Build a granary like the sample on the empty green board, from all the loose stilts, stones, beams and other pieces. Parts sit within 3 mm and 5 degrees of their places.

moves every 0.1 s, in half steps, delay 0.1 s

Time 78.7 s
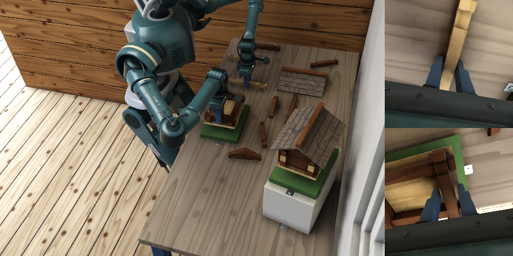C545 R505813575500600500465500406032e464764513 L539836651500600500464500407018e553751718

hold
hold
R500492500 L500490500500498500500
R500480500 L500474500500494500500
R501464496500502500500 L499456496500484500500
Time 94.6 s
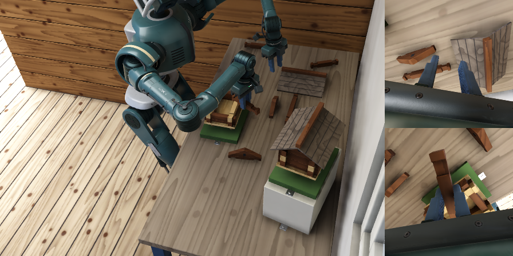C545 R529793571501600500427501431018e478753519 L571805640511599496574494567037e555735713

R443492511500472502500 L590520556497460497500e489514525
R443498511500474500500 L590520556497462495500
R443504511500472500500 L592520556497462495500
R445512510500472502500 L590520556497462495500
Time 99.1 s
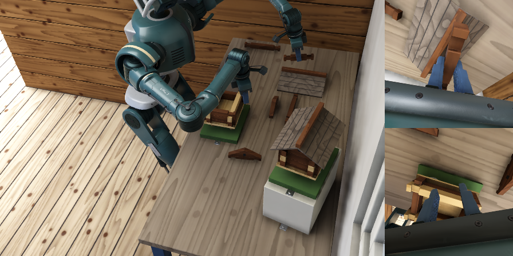C545 R533796584511599510520508402037e480755521 L594807655520598498505501600018e551738722

R566518522504466489500 L406478443500510502500
R566520522504466489500 L406478443500510502500
R566520522502466489500 L406480443500510502500e515478466
R564522523502466489500 L406482443500510502500e517476457
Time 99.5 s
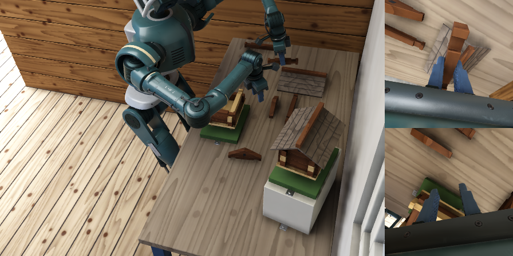C545 R547799589514598516543508410037e486757527 L574802643520598497513500599018e552736719

R564522523504466491500 L406484445500510502500e518476453
R564524521504468491500 L404486443498510502500e520480440
R562524521504468489500 L404488443498510502500e519480430
R562526521504466489500 L406488445500510500500e518476422
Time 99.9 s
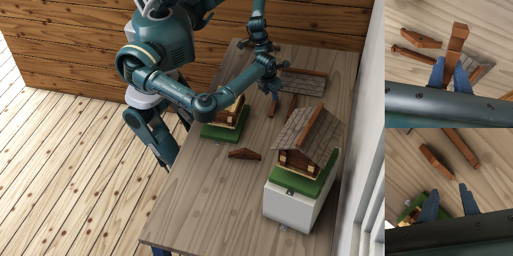C545 R560804593516596522564507423037e492759535 L555798632519598496520500598018e556731708

R562526521504466491500 L406490445500510500500e513474411
R560528522504466491500 L404492443500510502500
R560530522504466489500 L404494443500510502500
R558532520504468489500 L404498443498510502500
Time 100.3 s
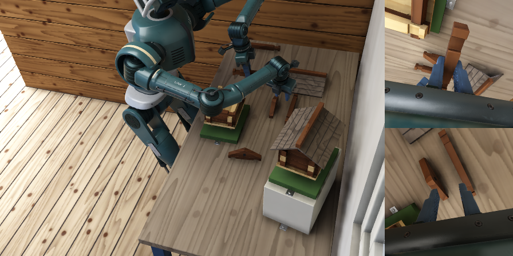C545 R573810598515595529581505442037e498762545 L535796620519598495527500596018e559726690

R553534517502470491500 L408504446498510500500
R538534512502474491500 L427512459500508500500
R523528509501480494500 L448518470500506500500
R511516504501490496500 L472514484498504502500
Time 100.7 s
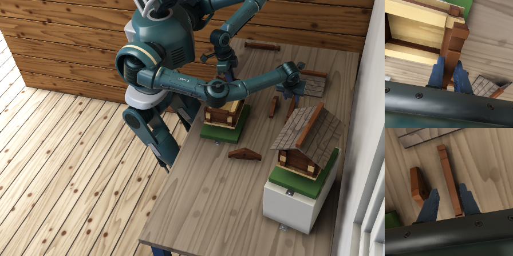C545 R582818601514593534592500460037e503764558 L518798610519598494533500595018e558724668

hold
hold
hold
R498520500 L506508501500500498500
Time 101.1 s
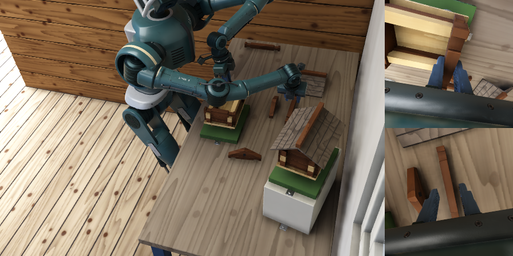C545 R583819602515593535593499462037e503764560 L516799609518598493534501594018e557725664

R499542504500500502500 L511518502502498498500
R499560506 L509526502
R499562506502500502500 L502528502e500508492
R498554502 L498530500
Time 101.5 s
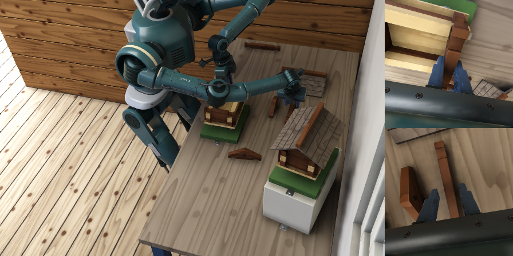C545 R582828603513593535593501462037e503768563 L517803609519598494533500594018e558727664

R500538500 L500526500
R500518500 L500516502
R500506500
hold
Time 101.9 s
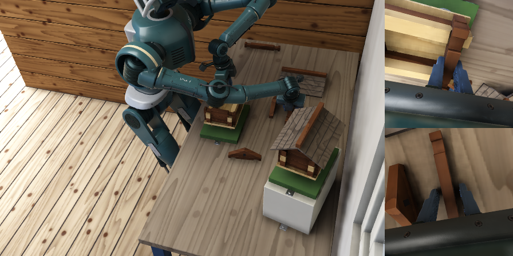C545 R582835603513592536593501462037e503771566 L517807609519598493533500594018e558729662

L500500500
R500500500500500500464 L500500500500500500514
hold
hold
hold
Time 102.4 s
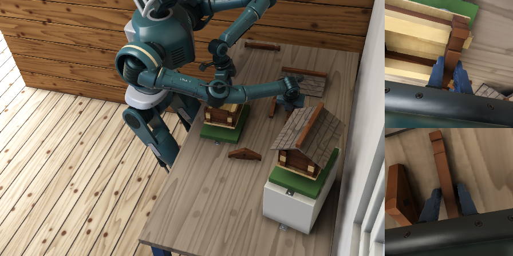C545 R582835603513592536593501462027e503771566 L517807609519598493533500594018e558729662

hold
hold
hold
hold
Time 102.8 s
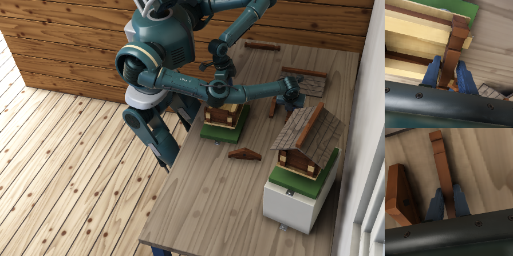C545 R582835603513592536593501462018e503771566 L517807609519598493533500594032e558729662

R500498500 L500496500
R500486500 L500478500
R498470500 L505458503
R492448500 L523452522
